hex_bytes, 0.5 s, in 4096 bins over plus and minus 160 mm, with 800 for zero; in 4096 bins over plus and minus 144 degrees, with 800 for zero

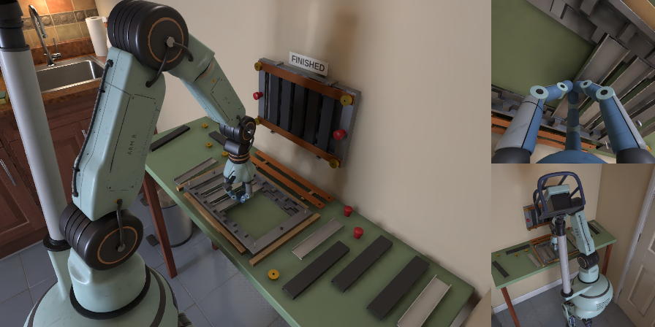R -24 655 713, 1 100 1, -63 0 78, 0, tips 0 -9 147, 6 4 146, -6 4 145. Base. Camera 677, -1 59 80, 100 2 0

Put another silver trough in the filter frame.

800800800800800800E038007208398B889582D757889838800800800
